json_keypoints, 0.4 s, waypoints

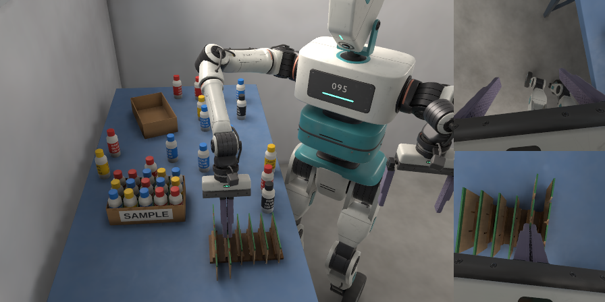R 601 -99 72, 24 20 -95, 63 -78 0, 2. L 361 300 213, 0 0 -100, 42 -91 0, 128. Base. Camera 1226 332 919, -66 -46 -60, -57 82 0
{"right": {"points": [571.8, -122.2, 185.7, 593.7, -90.2, 71.6, 607.4, -107.3, 71.5]}, "left": {"points": [360.5, 300.3, 333.2, 391.9, 232.9, 213.4, 329.2, 366.9, 213.0]}, "base": [0.0, 0.0, 0.000]}

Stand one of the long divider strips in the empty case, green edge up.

{"right": {"points": [566.1, -131.9, 260.4, 588.5, -100.7, 146.3, 601.1, -116.2, 146.3]}, "left": {"points": [360.1, 300.2, 333.6, 391.5, 232.9, 213.8, 328.8, 366.9, 213.4]}}
